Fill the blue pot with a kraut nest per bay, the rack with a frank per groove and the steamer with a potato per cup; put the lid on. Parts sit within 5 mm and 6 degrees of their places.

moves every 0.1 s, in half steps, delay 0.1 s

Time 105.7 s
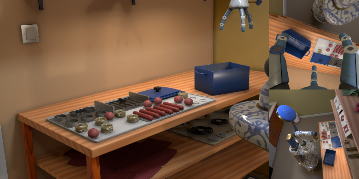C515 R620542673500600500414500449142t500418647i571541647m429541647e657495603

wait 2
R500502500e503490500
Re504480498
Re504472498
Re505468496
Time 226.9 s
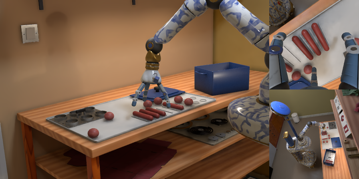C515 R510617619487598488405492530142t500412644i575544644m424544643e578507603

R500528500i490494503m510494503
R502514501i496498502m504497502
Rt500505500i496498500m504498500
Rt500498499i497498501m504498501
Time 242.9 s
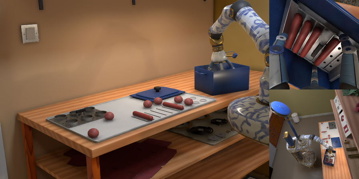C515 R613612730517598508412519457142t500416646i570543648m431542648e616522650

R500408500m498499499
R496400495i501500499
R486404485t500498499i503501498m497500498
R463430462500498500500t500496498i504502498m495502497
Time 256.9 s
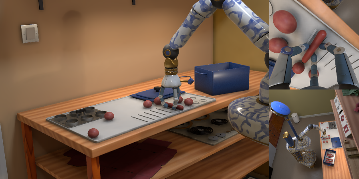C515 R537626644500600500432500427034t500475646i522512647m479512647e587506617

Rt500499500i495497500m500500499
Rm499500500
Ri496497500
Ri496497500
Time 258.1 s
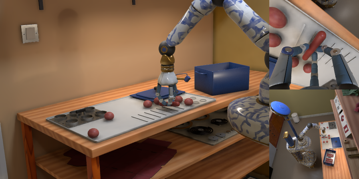C515 R532621637500600500429500430019t500476647i510509645m488509644e586504612

hold
hold
R500512500m501495499
R500522500
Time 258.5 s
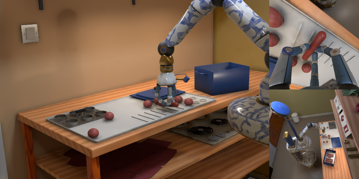C515 R531621636500600500429500430018t500476647i510509644m490509643e586504611

R500524500
R503518500t500507497i497495498m501497499
R503510500t500502499i500499500m500499500
R500506500t500499500i502501501m499500500
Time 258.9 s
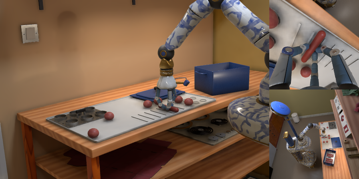C515 R531626636500600500429500430017t500476647i508509644m490509643e584506612

Rt500498500i503501501m498501500
Rt500498500i504501501m497501500
Rt500498500i504501500m497501500
Rt500494501i509503501m492503502
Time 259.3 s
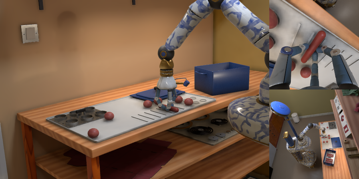C515 R531626636500600500429500430021t500474646i509511644m489510643e584507612

Rt500487500i520508501m484507502
Rt500484500i518507502m485507503
Rt500492500i512504501m489505502
Rt500501500i508503502m493503502
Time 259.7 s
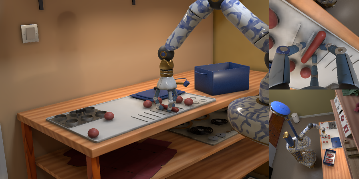C515 R531626636500600500429500430047t500463647i524516645m476515645e584507613

Rt500505500i506502501m494502501
Ri506502501m494502501
Rm494502501
Ri504502501
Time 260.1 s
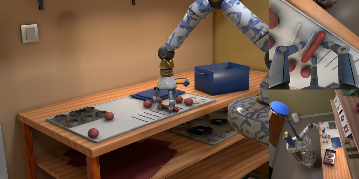C515 R531626636500600500429500430053t500464646i530517646m471517646e584507613

hold
hold
R500488500i503501501m497502501
R503472502501500498500t500496500i506503501m493504501
R512452511507500493500t500491500i507504500m492505500
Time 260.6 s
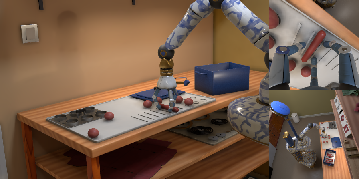C515 R531624636500600500429500430059t500465646i534519647m467519647e584506612

R521442519512500486500t500486500i510506500m490506500
R524450524516500484500t500483500i512508500m488507500
R527462528517500483500t500483500i514509500m486508500
R521474522513500485500t500482500i515509500m485509500
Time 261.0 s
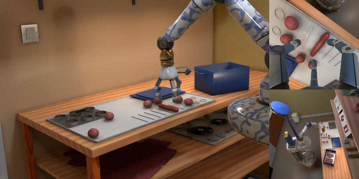C515 R536614641509599510429513431088t500448647i545526647m455526647e587501607

R512484514509500491500t500483500i516509499m485509499
R507492507505500496500t500483500i516509499m484509499
Rt500484499i516509498m484509498
Rt500486497i514508497m486508497
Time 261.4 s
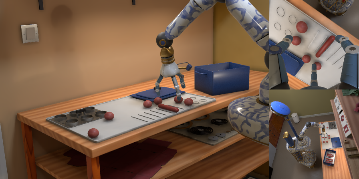C515 R539610644515598515430521432134t500425647i565537647m435537647e587500605

Rt500490497
hold
R500506500t500497499i501501499
R500516500500502500500
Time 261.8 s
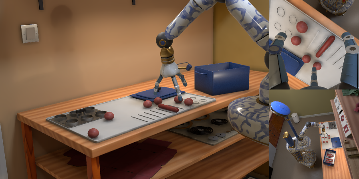C515 R539611644515598515430522432142t500412644i576544644m425543644e587500605

R499520502
R499520502500502500500t500501500
R500520500
R500520500
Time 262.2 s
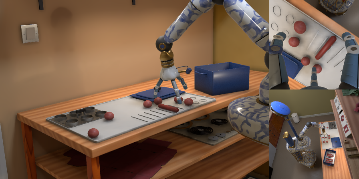C515 R539615644516598515429522433142t500412643i576544644m425543644e585502606

R500524500e486512500
R502528501t500503502i498499502m503498502e484514499
R500528500t500508503i493496503m508496502
R500524500t500511503i490494503m506497502
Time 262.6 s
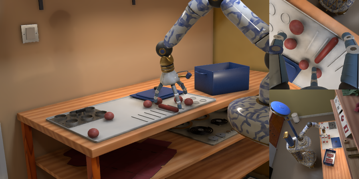C515 R539621644516598515429522433142t500414645i575544644m426542645e582505606

R500516500i495497501
Ri497498500m504498500
Rt500494499i497498502m505497502
Rt500499502i489494503m512493503
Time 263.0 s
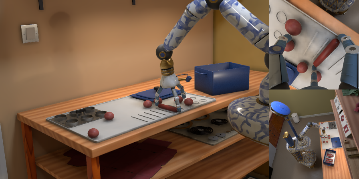C515 R539624644515598515429522433139t500424647i568539646m432539646e581507607

Rt500505502i484491503m515491503
Rt500508503i484492503m515492503
R502500501
R502496501
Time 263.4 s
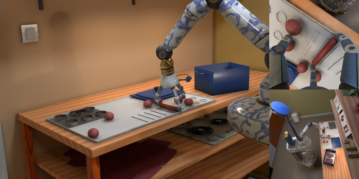C515 R539624644515598515429522433131t500427649i566533647m434533647e581507607

R502478501
R506456509500502500500
R524440529500504500500
R539434549500506500500
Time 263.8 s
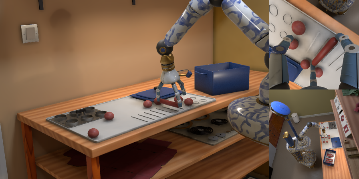C515 R539619645516598515429522433131t500428650i566533647m434533647e583504606

R550438564500508503500t500495496i500504499m500504499
R557444572500508503500t500496497i500505499m500505499
R560446574502508501500i499505499m501505499
R559446576502508501500i498504500m502504500
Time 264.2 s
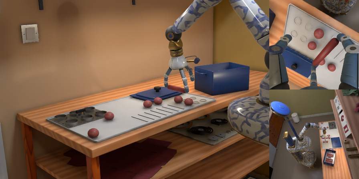C515 R552604660515598514425520438137t500424647i567537646m433537646e594498609

R561448577502508501500i498501500m501502500
R561454577502510501500m500500501
R563462578500510500500i500498501
R565470582500508503500
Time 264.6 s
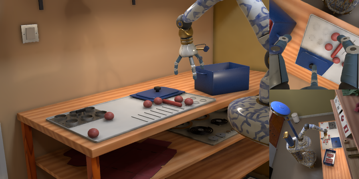C515 R565593677514598514420520443136t500424647i565539646m434539646e602495612

R568480584500510503500m501499500
R568488584502510501500
R567496586503510502500
R568500584503510502500
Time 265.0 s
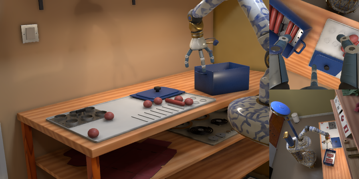C515 R580589695513598513416518449135t500424647i566538647m435538647e607497620

R570498585502510501500
R568498584502508501500
R565500582503508502500
R560500574503508502500
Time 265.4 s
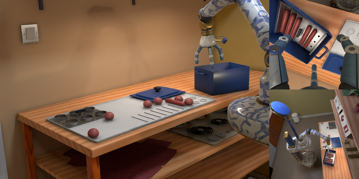C515 R593589712513598513413517454135t500424647i566538647m435538647e611503631

R546500557502506501500
R526500536502504501500
R511500515
hold
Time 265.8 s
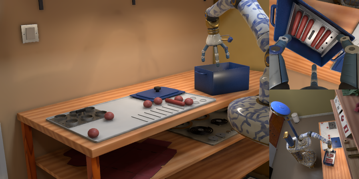C515 R603589725512598513410516459135t500424647i566538647m435538647e615510640

R500498500
R500498500
R497500498t500496500i503502500m496502500
R486500485500498500500t500491498i508505498m491505498
R472502470498496499500t500489497i509506497m490505497
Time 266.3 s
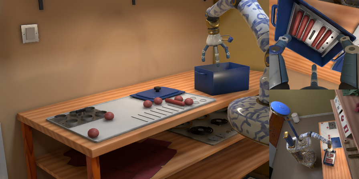C515 R604589725512598513410517459137t500423647i566538647m434538647e615510640

R454504451498492499500t500493497i507504497e475476466
R440504436498490499500m497502498
R432504426497488498500
R430504426497488498500
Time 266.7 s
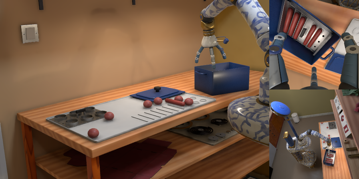C515 R594590715512598513413517454142t500413644i575543644m425543644e611505633

R430506426498488499500
R430506426498488499500
R430508426497488498500
R430514426497488498500
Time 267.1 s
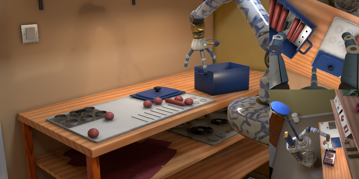C515 R579591699512598514418518446142t500413643i576544644m424544643e606499624

R433522429496488499500
R434532430496488499500
R438542435498490499500
R439550438498490499500
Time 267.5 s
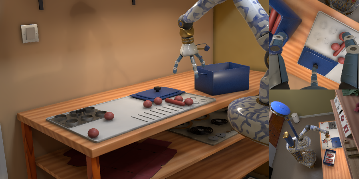C515 R563596683513598513423518438142t500413643i576544644m424544643e601498618

R445554442498490499500
R453552448497492500500
R466540461497494500500
R477526477498496499500
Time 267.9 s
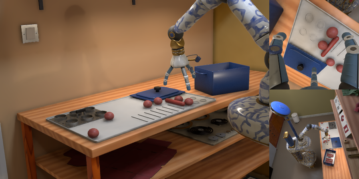C515 R551607670513598512428518433142t500413643i576544644m424544643e593502616

R490512490500498500500
hold
hold
R500512500t500502501i498499501m502499501
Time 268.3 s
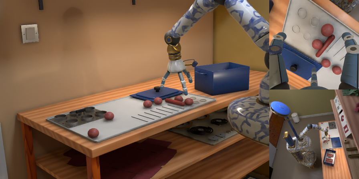C515 R548611667513598512429518431142t500413643i576544644m424544643e591503616

R500530500t500505503i494497503m503498502
R500544500t500502501i498499501m501499501
R502550501t500502501i497498502m501499501
R503542500500498500500t500505502i493496503m506496503
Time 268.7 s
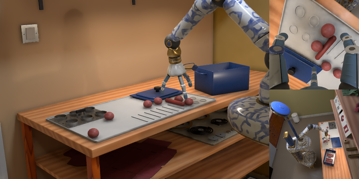C515 R548616667513598512429518432142t500416645i573542645m426543644e588506617

R501528498t500503501i496498501m504498502
R500514500t500503501i496498500m503498501
R500504500t500502500i497498499m505497500
Rt500505500
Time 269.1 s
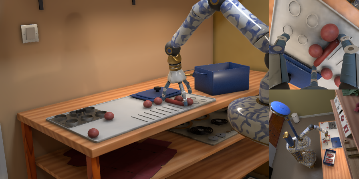C515 R548624667513598512430518431142t500420647i568539647m430540647e586509619

Rt500501501i498499501m502499501
Rt500503502i493497503m506497503
Rt500506502i488494504m511494504
Rt500508502i487493504m513494504
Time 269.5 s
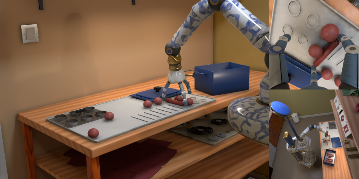C515 R548624666513598512430518431139t500423648i567538647m432538647e586509619

hold
R502486501m512496503
R502468501
R509444509500502500500m512497503
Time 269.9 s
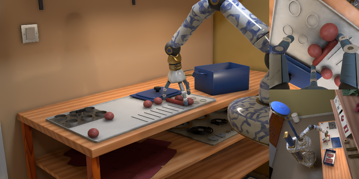C515 R548623667513598512430518431130t500430650i566534648m433535648e587508619

R518422520500504500500
R532416535502506501500
R544420545502508501500
R550428554502508501500
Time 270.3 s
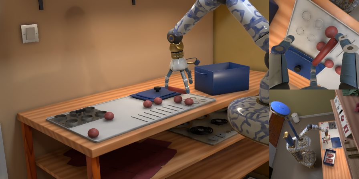C515 R552608671512598513428518433130t500431650i566533648m433534648e594502617

R554434559502510501500
R558442563500510500500
R563454566500510500500
R567470571502512501500e518502520
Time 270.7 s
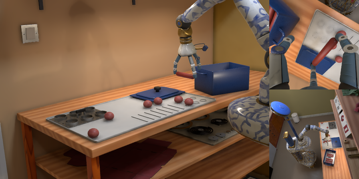C515 R564593684512598512423517438130t500431650i566533648m433534648e602498618

R570484574503512502500
R570494574503512502500
R572498575502512501500
R571500577502512501500
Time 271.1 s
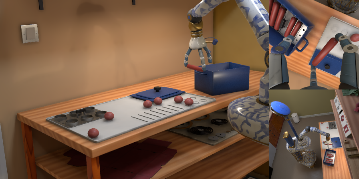C515 R580589700512599512418517446130t500431650i566533648m433534648e607499624

R570502574504512501500
R569500573504512501500
R567500569503512502500
R553500557502510501500
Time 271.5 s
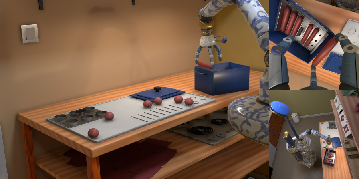C515 R595589716512598513413517454130t500431650i566533648m433534648e611505634

R537500538503506500500
R519500518503504500500
hold
hold
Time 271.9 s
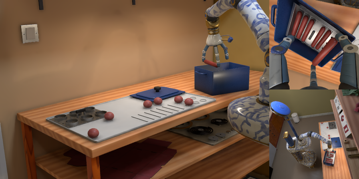C515 R604589725512598513410517459130t500431650i566533648m433534648e614510640

R497498500
hold
hold
R497508498498500499500
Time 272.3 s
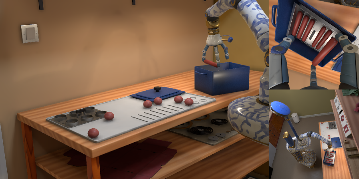C515 R604589725512598513410517460130t500431650i566533648m433534648e614510640

R490524493496502499500
R483550493492502497500
R478574490491502496500
R480580491
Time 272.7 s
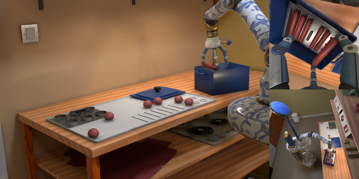C515 R602593724513599511410516460130t500431650i566533648m433534648e613513642

R484576491
R490558493500500500500
R495540497i488497502m512497503
R502520501t500498500i490498502m510498503
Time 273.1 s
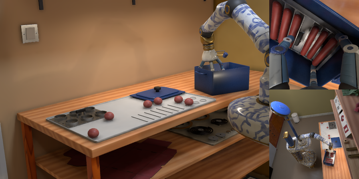C515 R598610722515599507410517460130t500431650i566533648m433534648e609519646

R508508503t500494499i498503501m503502501
R508502503t500489497i505507499m497506499
Rt500489497i506508498m495507498
Rt500493497i506507497m495506497
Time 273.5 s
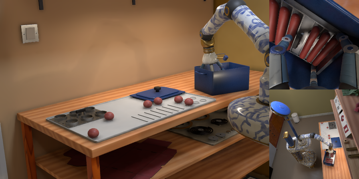C515 R599614723515599507410516460138t500424648i568536648m432537648e609521646

Rm496504498
Ri502502499
R500486500i500499500m499500500
R500466500i499499500m501499500
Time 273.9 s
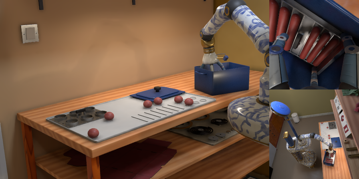C515 R599614723515599507410516460142t500417646i573543645m426543645e609520646

R502438501
R502412501t500501501m502499501
R519414508495500507500t500509501i495498501m506496501
R544436524490500518500t500514501i491495501m510494501
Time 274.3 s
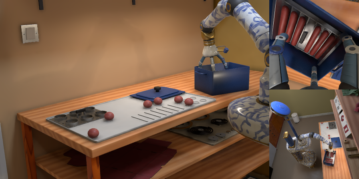C515 R599601723515599507410517460142t500417646i572541646m428542646e611516644

R553468530490498522500t500512500i488493501m510494500
R546492522492498519500t500508500i489494500m510494500
R527500514495500511500t500505500i490494500m510494500
Rt500504500i490494500m510494500
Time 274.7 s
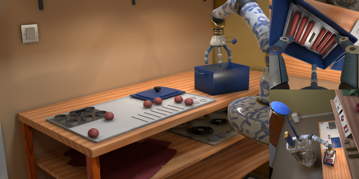C515 R609592728502600501409502458122t500432647i560535647m440535647e621518648

Rt500505500i490494500m510494500
R500500497t500506500i490494500m510494500
Rt500508500i490494500m510494500
Rt500508500i490494500m510494500
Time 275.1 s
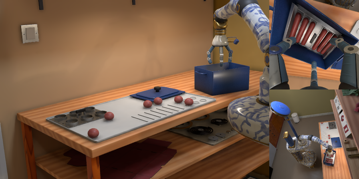C515 R610592728500600500409500459099t500438647i548528647m452528647e623519649

Rt500509500i490494500m510494500
Rt500509500i490494500m510494500
Rt500509500i490494500m511494500
Rt500509500i489494500m511494500
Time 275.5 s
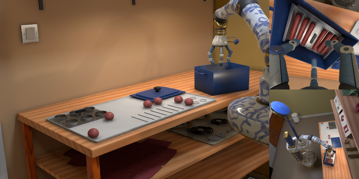C515 R610592728500600500409500459073t500449647i536521647m464521647e623519649

Rt500512500i489494500m511494500
Rt500512500i490494500m510495500
Rt500512500i495497500m505497500
Rt500513500i497498500m504498500
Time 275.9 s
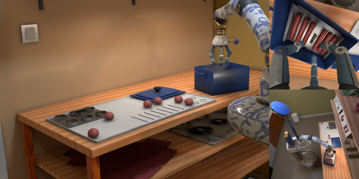C515 R610592728500600500409500459045t500463647i523514647m477514647e623519649

Rt500502499i497498499m503498499
Rt500503498i493496497m507496497
Rt500504500i499500500m500499500
Rt500503500i498499500m501499500
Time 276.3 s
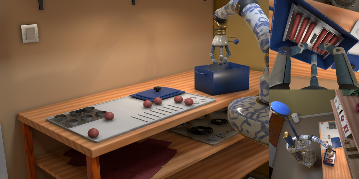C515 R610592728500600500409500459032t500471646i519511646m482511646e623519649

Rt500505499i496498498m504497498
Rt500500501i502501501m498501501
Rt500500501i501501500m499501500
Rt500503499i498499499m502499499
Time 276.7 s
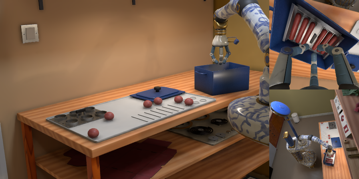C515 R610592728500600500409500459024t500476646i516509645m484509645e623519649

Rt500502500i502501501m498502501
hold
hold
hold
Rm499500500
